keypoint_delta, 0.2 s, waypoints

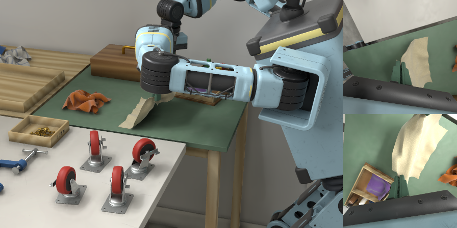R 0 738 1863, 0 100 0, -94 0 -34, 2. L -44 773 1700, -1 100 1, -71 -1 71, 2. Base. Camera 1748, 0 44 90, 100 -1 0

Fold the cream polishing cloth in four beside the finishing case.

R513471494496500499504500502 L509467495505500497499500503 B500500500
